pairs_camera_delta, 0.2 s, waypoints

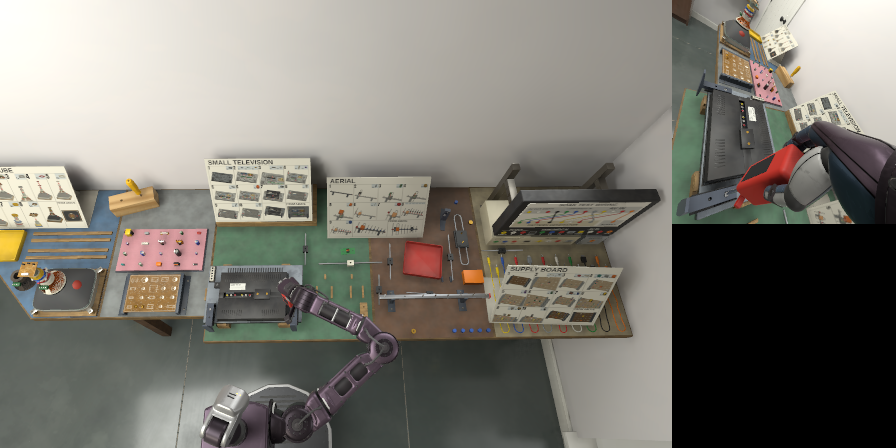R -164 245 1456, 2 40 92, -72 -63 29, 36, tips 12 15 104, 17 63 105, 3 63 105, -11 64 102, -24 59 92. Base. Camera 2472, 1 -43 -90

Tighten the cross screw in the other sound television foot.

position x=+0 y=-2 z=+5 grip=-15 thumb thumb_x=+2 thumb_y=+35 thumb_z=-13 index index_x=+1 index_y=-19 index_z=-5 middle middle_x=+0 middle_y=-11 middle_z=-3 ring ring_x=-1 ring_y=-5 ring_z=-1 little little_x=+0 little_y=+0 little_z=+0 | base forward=+0 left=+0 turn_left=+0.0
